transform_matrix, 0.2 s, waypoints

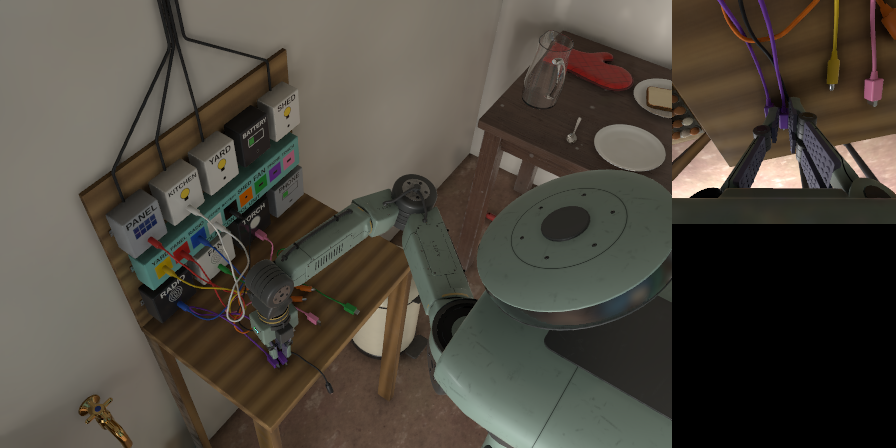R 585 108 35, 1 0 -100, -28 -96 0, 11. Base. Camera 81 568 1250, 39 -51 -77, -80 -60 0
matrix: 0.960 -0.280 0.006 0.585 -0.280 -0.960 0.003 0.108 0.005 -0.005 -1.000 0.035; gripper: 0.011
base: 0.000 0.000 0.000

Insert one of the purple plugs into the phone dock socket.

matrix: 0.960 -0.280 0.006 0.583 -0.280 -0.960 0.001 0.101 0.005 -0.003 -1.000 0.034; gripper: 0.000
